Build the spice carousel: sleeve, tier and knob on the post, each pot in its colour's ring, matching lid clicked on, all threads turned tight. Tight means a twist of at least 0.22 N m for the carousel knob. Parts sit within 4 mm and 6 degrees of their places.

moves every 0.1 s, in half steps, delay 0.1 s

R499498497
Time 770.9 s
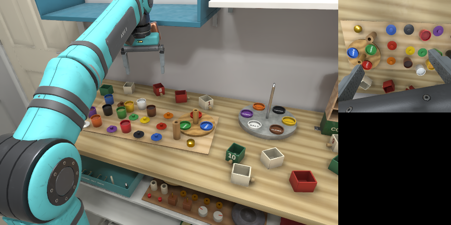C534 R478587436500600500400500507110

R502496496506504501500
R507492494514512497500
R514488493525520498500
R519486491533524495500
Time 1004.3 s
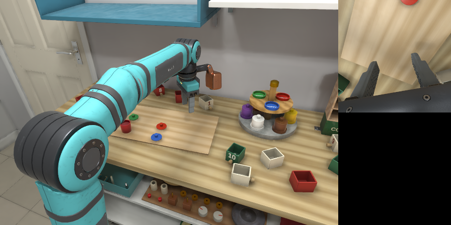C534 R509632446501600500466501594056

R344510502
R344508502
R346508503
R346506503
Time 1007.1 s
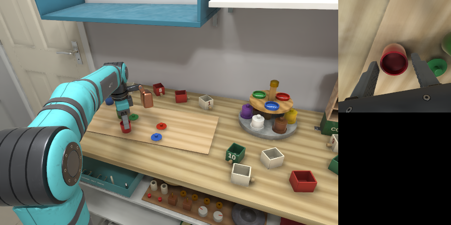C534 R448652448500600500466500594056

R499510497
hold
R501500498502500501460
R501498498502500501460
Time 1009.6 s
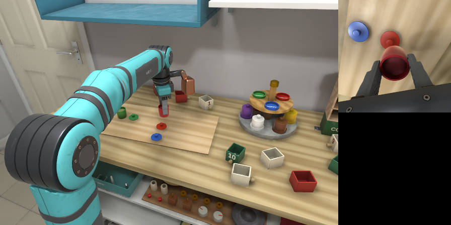C534 R496638454500600500476499597044

R652480516500512500500
R651478518498512499500
R651474519499512497500
R650472521499512497500
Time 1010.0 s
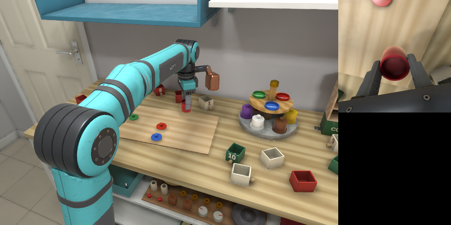C534 R519635457499600500482500598044

R648468525501512498500
R647464529501512498500
R643460532501512498500
R642458535501510498500
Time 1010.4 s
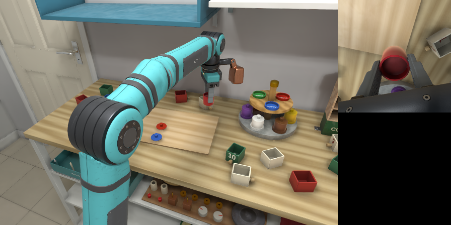C534 R543630462500600500489500599044

R638456538500510500500
R638454538500512500500
R638452538500512500500
R640452534501510498500
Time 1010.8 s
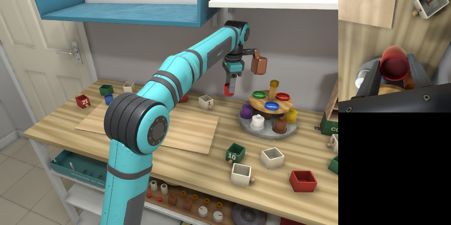C534 R565623468499600500495500600044

R641456526501508498500
R644460514501506498500
R646466500
R646470485500498500500
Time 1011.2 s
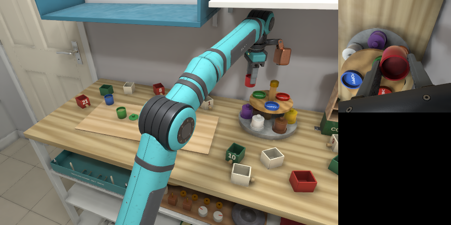C534 R588616472500600500499500600044

R640476469500490500500
R617484452500476500500
R587492440500464500500
R555504434501456498500
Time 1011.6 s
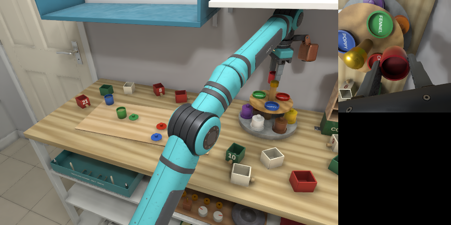C534 R608614466499600500489500599044

R533518434501454498500
R517532451501464498500
R510540467498476499500
R503532484
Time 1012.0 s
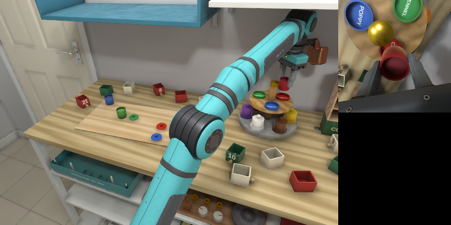C534 R612618458500600500468499595044

hold
R498504495
hold
hold
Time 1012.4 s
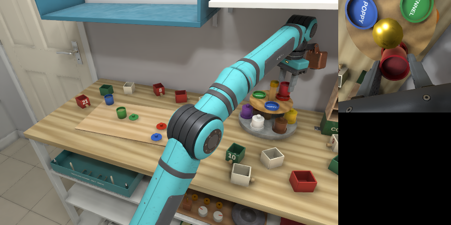C534 R613621457500600500466500594044

hold
hold
hold
R496496498
R494496498
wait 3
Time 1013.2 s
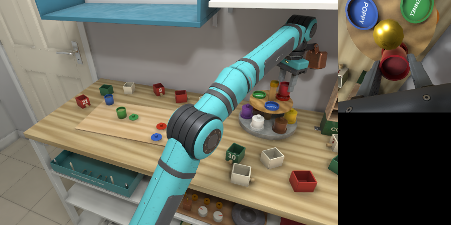C534 R612621457500600500466500594044

R496504498
R496510498
R496516498
R498518499503500499500
R498518499
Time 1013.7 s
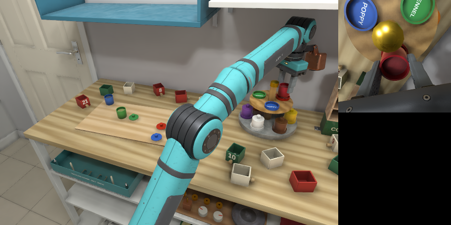C534 R612623457500600500466500594044

R499516497
hold
hold
hold
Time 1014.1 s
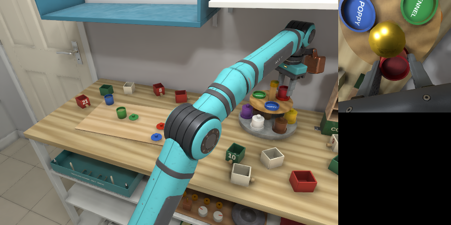C534 R612626457500600501466499594044

R496498498
hold
hold
R498496499500500500510
R499496497
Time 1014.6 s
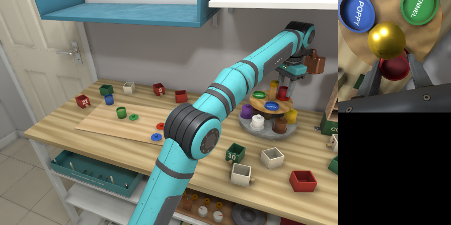C534 R612626457500600501466499594054

hold
hold
R496494498
R497480497
R499462493500498500500
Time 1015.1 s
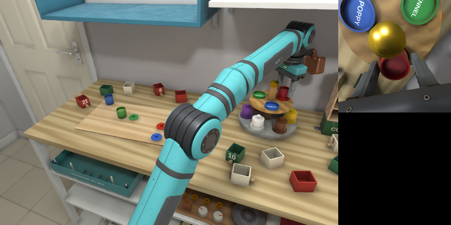C534 R612626457500600501466499594054

R502440479500490500500
R505426463500482500500
R505436437500470500500
R501456418500462500500
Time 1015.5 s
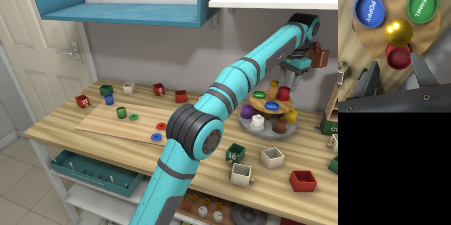C534 R613616453500600500459500591054

R478478405500456500500
R447494407500454500500
R408504421501456498500
R381510438501460498503
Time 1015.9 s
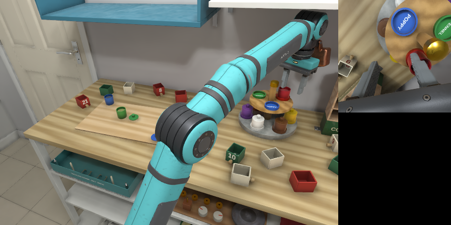C534 R607615439500600500438499579054

R363518460500466500500
R356522479500472500500
R353526497500476500500
R352528510500478500500
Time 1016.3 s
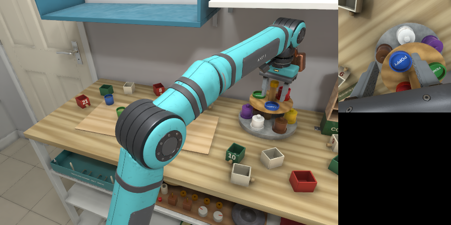C534 R586618434500600500426500567057

R352528519500480500500
R353528523500480500500
R355528527500482500500
R355528529500482500500
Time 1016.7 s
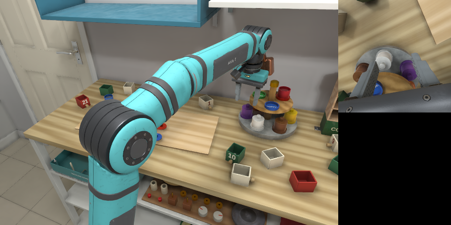C534 R563623438500600500419500558057

R355528533502482501500
R354528535502482501500
R356528536502484501500
R355526538499484502500
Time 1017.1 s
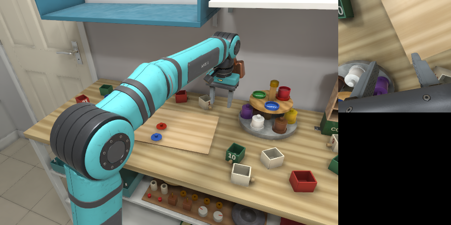C534 R540628444501600500413500550057

R355522538499484502500
R354518539499484502500
R354516539502484501500
R355514542502484501500
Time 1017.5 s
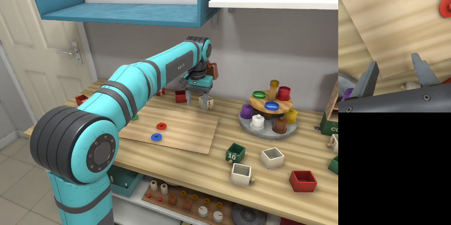C534 R518632450500600500409500542057

R355512542502484501500
R355510542502484501500
R354508541500484500500
R355508544499484502500
